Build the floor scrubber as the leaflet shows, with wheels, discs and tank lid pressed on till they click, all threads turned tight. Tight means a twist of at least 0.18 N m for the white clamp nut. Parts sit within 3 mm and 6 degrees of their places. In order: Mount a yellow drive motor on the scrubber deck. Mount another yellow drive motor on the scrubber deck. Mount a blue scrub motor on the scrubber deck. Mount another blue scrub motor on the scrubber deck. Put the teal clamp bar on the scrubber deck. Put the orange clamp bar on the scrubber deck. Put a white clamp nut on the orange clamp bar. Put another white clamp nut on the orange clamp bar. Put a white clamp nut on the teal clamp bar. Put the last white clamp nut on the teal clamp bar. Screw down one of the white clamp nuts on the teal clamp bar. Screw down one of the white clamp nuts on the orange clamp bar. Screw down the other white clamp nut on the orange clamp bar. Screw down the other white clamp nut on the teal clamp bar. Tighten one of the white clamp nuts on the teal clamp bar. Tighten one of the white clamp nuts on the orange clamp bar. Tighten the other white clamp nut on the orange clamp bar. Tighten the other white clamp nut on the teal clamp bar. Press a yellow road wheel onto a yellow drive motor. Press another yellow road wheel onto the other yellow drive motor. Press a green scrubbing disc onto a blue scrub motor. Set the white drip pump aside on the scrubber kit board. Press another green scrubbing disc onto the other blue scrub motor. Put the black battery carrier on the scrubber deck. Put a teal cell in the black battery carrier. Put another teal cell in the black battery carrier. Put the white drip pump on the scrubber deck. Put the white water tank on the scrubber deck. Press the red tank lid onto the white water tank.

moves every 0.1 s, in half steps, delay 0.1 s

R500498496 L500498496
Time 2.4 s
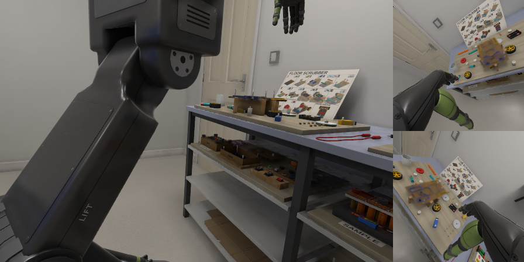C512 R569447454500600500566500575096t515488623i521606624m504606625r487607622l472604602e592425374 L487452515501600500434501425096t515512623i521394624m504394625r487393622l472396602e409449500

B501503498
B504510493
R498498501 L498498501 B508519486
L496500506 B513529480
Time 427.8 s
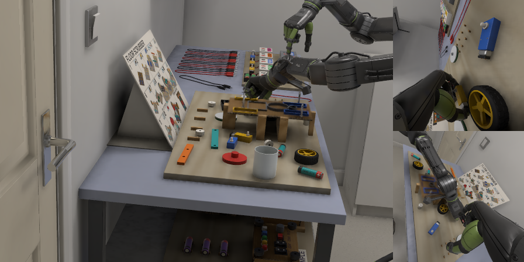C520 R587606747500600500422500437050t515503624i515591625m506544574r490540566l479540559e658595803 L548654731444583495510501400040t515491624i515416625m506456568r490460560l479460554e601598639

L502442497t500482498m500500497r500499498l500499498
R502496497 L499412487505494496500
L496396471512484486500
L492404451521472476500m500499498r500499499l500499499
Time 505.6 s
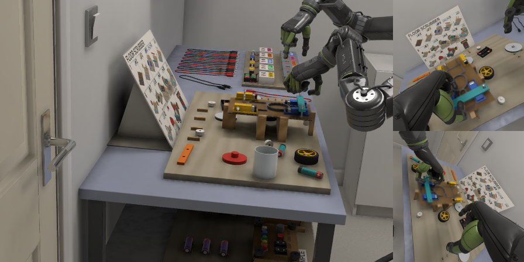C520 R583607736500600500423500437050t515503625i515591625m506544574r490540566l478539559e650594799 L582627684503597523599499489019t517477607i517429608m506456573r490460564l479461557e606610599

Lr500500502
Ll500500501
hold
L495484494499500502500t499507500i499493500
L481460485496500502500
L457462468489500502500
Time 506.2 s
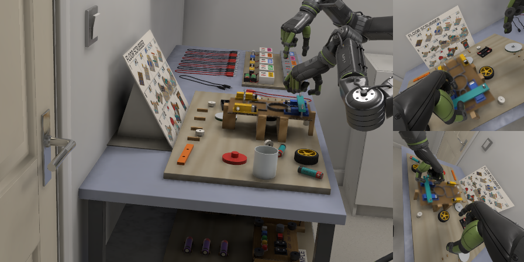C520 R583608736500600500423500437050t515503625i515591625m506544574r490540566l478539559e650594799 L582626684503597522599500489021t516478607i517427608m506456574r490460566l479461560e606609600

L427494447482502505500t500502500e498466472
L408522436478504507500e505476465
R501498496 L403532433477504509500e506484470
L407536434475502507500
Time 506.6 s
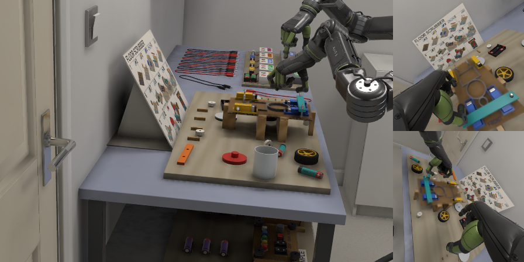C520 R583607736500600500423500437050t515503625i515591625m506544574r490540566l478539559e650594799 L567624674500599510599501487029t516484607i516422608m506456574r490460566l479461560e605603595

L407536434477502509500
L406536435477502509500
L406536435477504509500
L406536435476504510500
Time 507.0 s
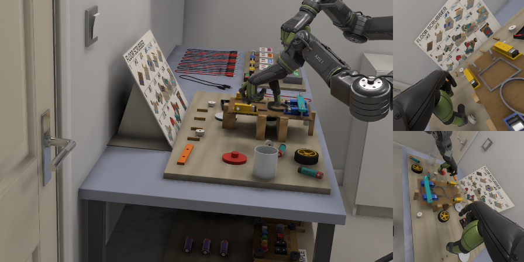C520 R583608736500600500423500437050t515503625i515591625m506544574r490540566l478539559e650594799 L546632660495600493599504485029t516484607i516422608m506456574r490460566l479461560e606601592

L406538435476504510500e491494516
L405538437475504507500e487490525
L405536437476502510500e485492533
R503498499 L407536438476502510500
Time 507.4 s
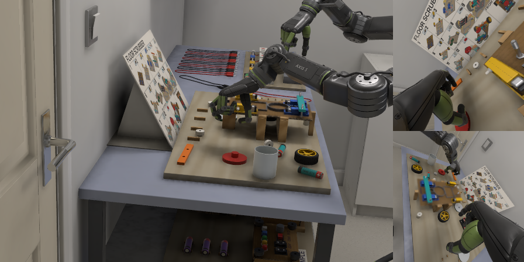C520 R583607736500600500423500437050t515503625i515591625m506544574r490540566l478539559e650594799 L524640645489596475598506481029t516484607i516422608m506456574r490460566l479461560e604599595

L407536438477504509500
L420536447480504508500
L442538460485502507500
L467530477491502506500
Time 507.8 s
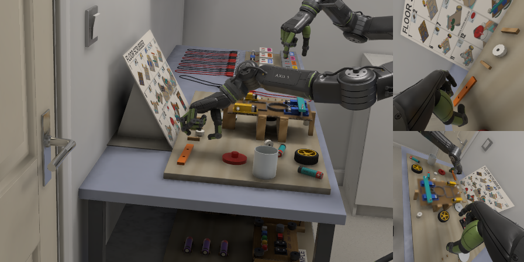C520 R583607736500600500423500437050t515503625i515591625m506544574r490540566l478539559e650594799 L504648632484590460597508478029t516484607i516422608m506456574r490460566l479461560e601599606

L488514492
hold
hold
hold
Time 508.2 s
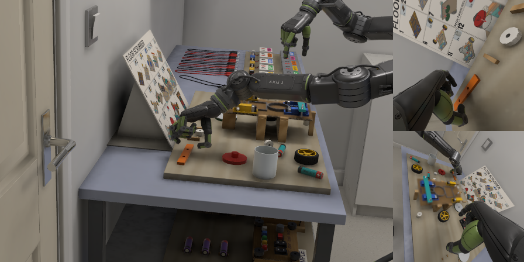C520 R583607736500600500423500437050t515503625i515591625m506544574r490540566l478539559e650594799 L499652629482588456597509477029t516484607i516422608m506456574r490460566l479461560e600600611

hold
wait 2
L504498501
hold
L504498498
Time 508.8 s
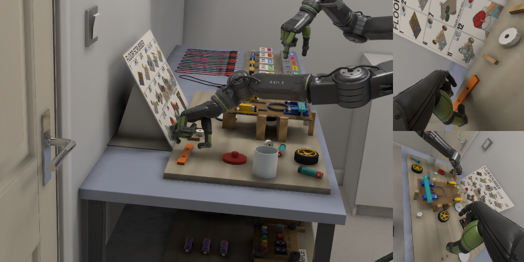C520 R583607736500600500423500437050t515503625i515591625m506544574r490540566l478539559e650594799 L499652629481588456597509477029t516484607i516422608m506456574r490460566l479461560e600600611

hold
Lt501495500i501504500
L498506496
L495512494500498500500i501505500
L497516493t500497500i500505500
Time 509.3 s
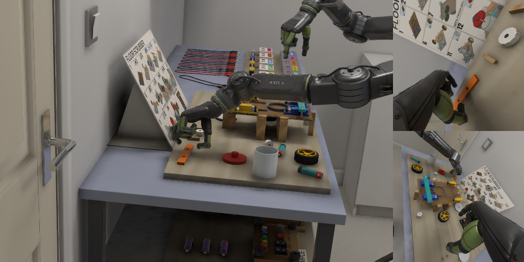C520 R583607736500600500423500437050t515503625i515591625m506544574r490540566l478539559e650594799 L499653629481588456597509477024t516480607i517425608m506456574r490460566l479461560e600600612

L498514492i500505500
L498514492i500505500
L498512492t500499500i500505500
L502506494t501497500i501505500
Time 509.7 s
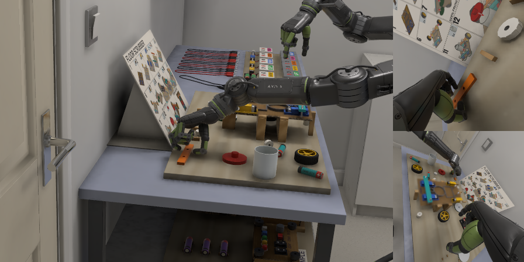C520 R583607736500600500423500437050t515503625i515591625m506544574r490540566l478539559e650594799 L498657628482588456597509478018t516477607i517431608m506456574r490460566l479461560e600601616

Lt501496500i501505500
Lt501496500i501505500
Lt501496500i500505500
Lt501496500i500505500
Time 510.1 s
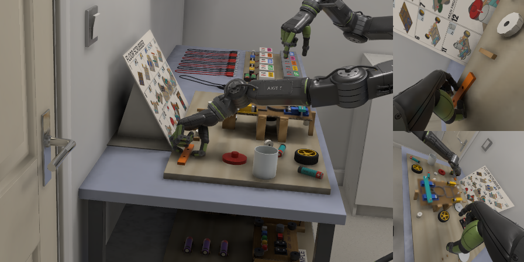C520 R584607736500600500423500437050t515503625i515591625m506544574r490540566l478539559e650594799 L497658627482588456597509478013t517474607i518437608m506456574r490460566l479461560e600601616

Lt501496500i500501500
Lt501498499i500501499
Lt501497498i501504498r500499499l500500499
Lt501495497i501508496m500500497r500500497l500500497
Lt501493497i502509496l501500497
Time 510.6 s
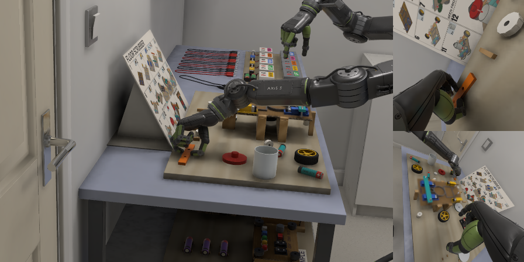C520 R583607736500600500423500437050t515503625i515591625m506544574r490540566l478539559e650594799 L497658627482588456597509478008t517471606i518440608m506456574r490460566l479461560e600601616

Lm500500497r500500497
Lm500500497r500500497l501499498
Li501510495m500500497r500500497l501500498
Lm500500497r500500497l500500498
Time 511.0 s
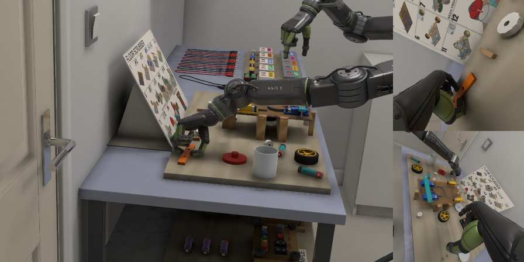C520 R584607736500600500423500437050t515503625i515591625m506544574r490540566l478539559e650594799 L497658627482588456597509478007t518470607i519439608m506456570r490460562l479460556e600601616

Lm500500497r500500497l500500498
L503494499
L507468505m500500497r500499498l500499498
L515440517499498502500t500495496i502508496m500500497r500499498l500499498
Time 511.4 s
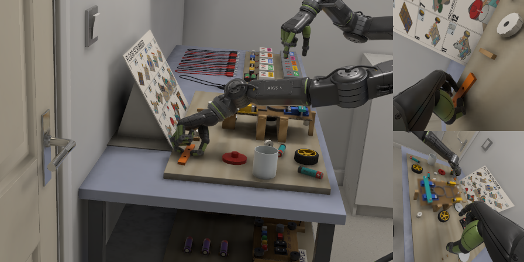C520 R583607736500600500423500437050t515503625i515591625m506544574r490540566l478539559e650594799 L497658627482588456597509478007t517470607i518439608m506456566r490460559l479460554e600601616

L533430544t499496496
L551438571500498500500t499497497i501507497m500499498r500499499l500499499e497482483
L560446585501496498500i501508496l500499499e496482499
L562452589t499496497r500498499
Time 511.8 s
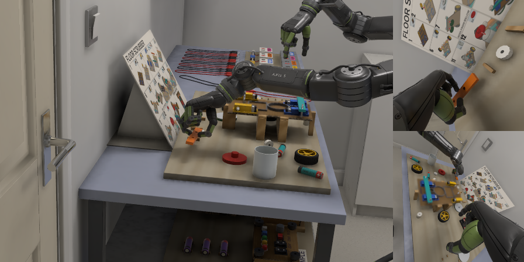C520 R583607736500600500423500437050t515503625i515591625m506544574r490540566l478539559e650594799 L504645637481588456597510479007t518470607i519439608m506456563r490459557l478459552e600598609

L562456594501498498500t500495496i502509495
L560456592500496500500t500494496i502510495
L561454591
L562454589501496498500r499499500
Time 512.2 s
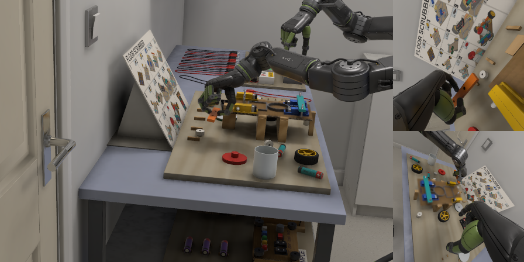C520 R583607736500600500423500437050t515503625i515591625m506544574r490540566l478539559e650594799 L517636656483588456598510481007t518470607i519439608m506455562r490458556l478458551e599596613

L562456589e492478558
L561456591t499496496i501508495
L561460588498498499500t499498498i500506497
L555470579498496499500t499499498i500505498
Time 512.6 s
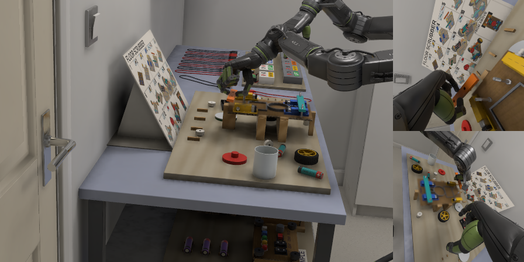C520 R583607736500600500423500437050t515503625i515591625m506544574r490540566l478539559e650594799 L530626676484588456598510483007t518470607i519439608m506455562r490457556l478458551e597592624

L539494556m500500501
L523518530r500500501l500500501
L512520508
hold
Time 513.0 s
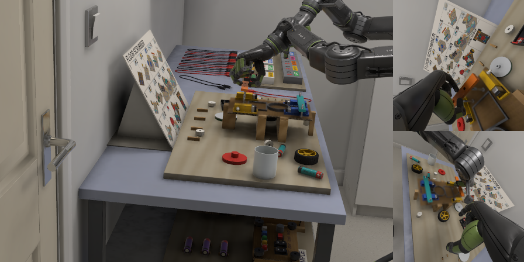C520 R584607736500600500423500437050t515503625i515591625m506544574r490540566l478539559e650594799 L539625689485588455598509485008t517470607i518440608m506455563r490457556l478458551e598592635

hold
hold
hold
hold
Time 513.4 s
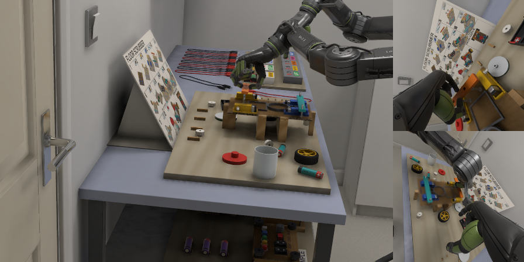C520 R583607736500600500423500437050t515503625i515591625m506544574r490540566l478539559e650594799 L540626689485588455598509485008t517470607i518440608m506455563r490457557l478458552e599592635

L499496497
hold
hold
L502498497
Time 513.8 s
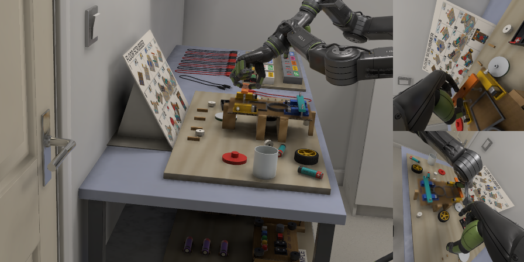C520 R583607736500600500423500437050t515503625i515591625m506544574r490540566l478539559e650594799 L539626689485588455598509485008t517470607i518440608m506455563r490457557l478458552e599592635

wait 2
L502500497506498499500
L502504497512496496500
L502506497513496495500
L503508499
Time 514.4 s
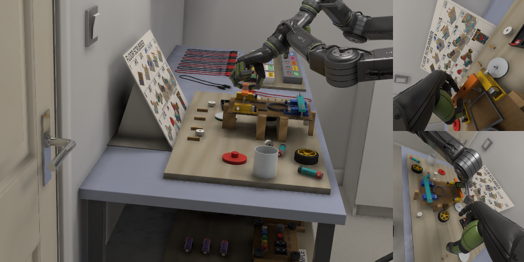C520 R583607736500600500423500437050t515503625i515591625m506544574r490540566l478539559e650594799 L539627689487590459599508487008t517470607i518440608m506455563r490457557l478458552e599593634

L503508499
L503508499
L502510497
L502510497
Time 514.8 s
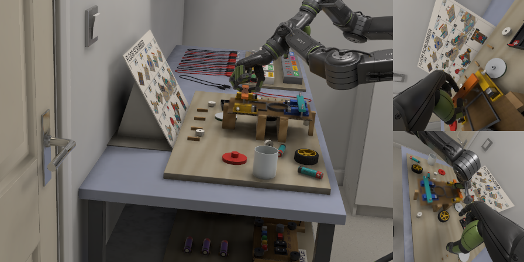C520 R583607736500600500423500437050t515503625i515591625m506544574r490540566l478539559e650594799 L539629689489591461599507488008t517470607i518440608m506455563r490457557l478458552e599594634

L502510497
L501508498
L503508499
L504508498
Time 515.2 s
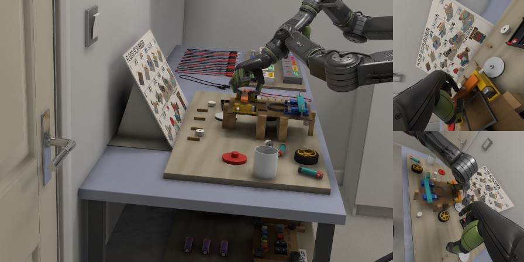C520 R583607736500600500423500437050t515503625i515591625m506544574r490540566l478539559e650594799 L539632689489591461599507488008t517470607i518440608m506455563r490457557l478458552e599596634

L502506497
L502502497
hold
hold
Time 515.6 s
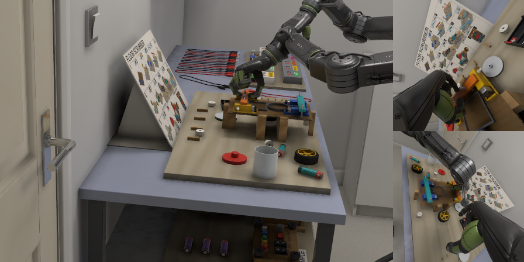C520 R583607736500600500423500437050t515503625i515591625m506544574r490540566l478539559e650594799 L539633689488591461599507488008t517470607i518440609m506455563r490457557l478458552e599597634

L501498498t499499499i501504498m500500501
L501496498i500501500
Lt500501500i500499500m500500499
L503494499t500504500i499497500m500500499
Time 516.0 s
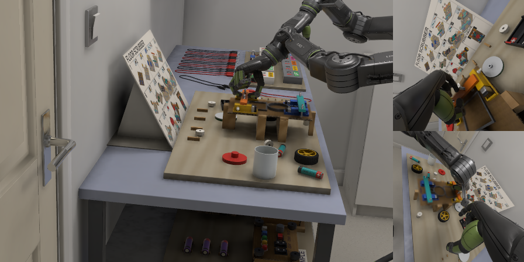C520 R583607736500600500423500437050t515503625i515591625m506544574r490540566l478539559e650594799 L539633689489591461599507488008t516470606i518439609m506455564r490457557l478458552e599597634

L505482503t500506500i499495499
L506470509t500506500i499490499m500501505r500500502l501502502e496478512
L505466511t500503500i499493499m500502507r500503504l500501503e496474512
L505470511m500501507r500502504l501503504e498474511
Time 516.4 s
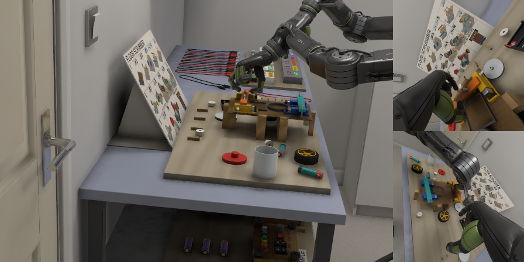C520 R583607736500600500423500437050t515503625i515591625m506544574r490540566l478539559e650594799 L540629691488591461599507487018t516477606i517431608m506456566r490457558l478459553e599594635

L504480505m500500506l501502503e499484509
Lr500500502l501501503e499492504
Lr500500502
Lm500500501r500500502
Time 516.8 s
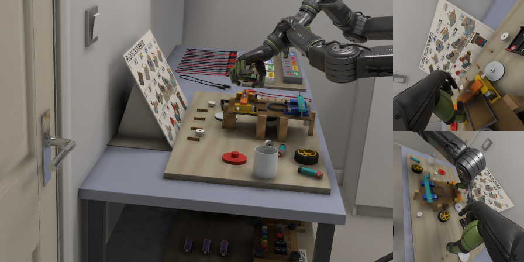C520 R583608736500600500423500437050t515503625i515591625m506544574r490540566l478539559e650594799 L540626692488591461599507488019t516477606i517430608m506457573r490459562l479461557e598591636

L503496492501500498500t500504500i499494500m500500501r500500502l500500502
L507486468507502497500t499510503i499490503r500500502
L510478439512506496500i499491503
L514486405517510492500r500501501
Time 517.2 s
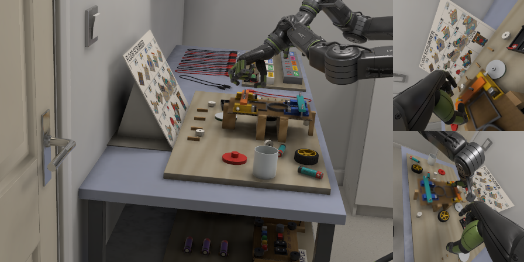C520 R583608737500600500423500437050t515503625i515591625m506544574r490540566l478539559e650594799 L541625688489593464599506487029t516484608i516422609m506457574r490459565l478461559e598591633

L517500383521514490500
L520508375524516490500e529526352
L520508375524514490500e544518355
L522506377522514489500
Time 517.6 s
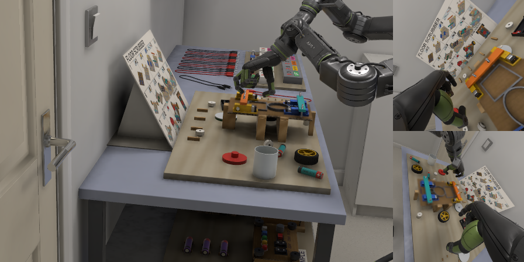C520 R583607736500600500423500437050t515503625i515591625m506544574r490540566l478539559e650594799 L544625664492598480597503477034t516487609i516419611m506457574r490460566l478461559e600596603

L521510378521514490500
L518520389520512492500
L515534404518510491500
L510552436513508495500
